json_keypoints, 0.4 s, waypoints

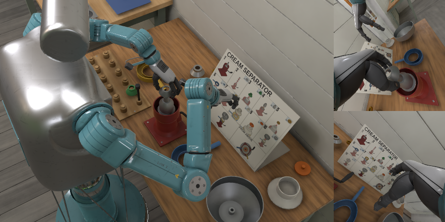R 480 -207 290, 0 0 -100, 100 0 0, 96, tips 15 -12 123, 21 106 124, 4 106 125. L 389 3 241, 2 -1 -100, -49 87 -2, 53, tips 15 -12 124, 21 -81 126, 4 -81 126. Base. Camera -68 -804 1333, 30 53 -80, 86 -51 -1
{"right": {"points": [479.8, -206.7, 410.2, 421.9, -206.7, 290.2, 537.9, -206.7, 290.3], "thumb": [15.0, -12.0, 123.1], "index": [21.2, 105.6, 124.3], "middle": [4.0, 106.3, 125.3]}, "left": {"points": [387.4, 4.3, 361.0, 371.4, 34.7, 240.3, 407.2, -29.4, 241.7], "thumb": [14.9, -12.4, 124.0], "index": [21.3, -80.6, 125.8], "middle": [3.7, -81.0, 125.6]}, "base": [0.0, 0.0, 0.000]}

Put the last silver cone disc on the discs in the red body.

{"right": {"points": [479.9, -206.8, 410.2, 421.9, -206.8, 290.2, 537.9, -206.7, 290.2]}, "left": {"points": [386.6, 4.7, 351.3, 374.3, 28.1, 230.7, 402.7, -22.9, 232.0], "thumb": [14.9, -16.1, 123.7], "index": [21.3, -78.7, 125.8], "middle": [3.8, -79.7, 125.4]}}
